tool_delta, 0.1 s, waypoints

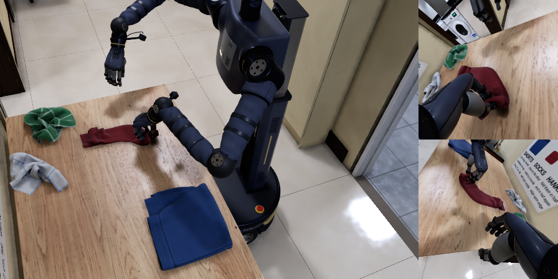R -311 1153 1373, 0 100 0, -13 0 -99, 44, tips 15 17 124, 21 76 126, 4 76 125, -12 77 122, -27 79 109. L -168 1206 1105, 8 100 -5, 88 -9 -46, 2, tips 15 -33 125, 21 -50 125, 5 -50 125, -12 -47 122, -28 -49 109. Base. Camera 2046, 5 74 67, 100 -6 0

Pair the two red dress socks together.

R500500500500500500499t500500500i500500500m500500500r500499500l500500500 L499489489475501497498t505463483i498520491m500508496r500500500l500499500 B500500501
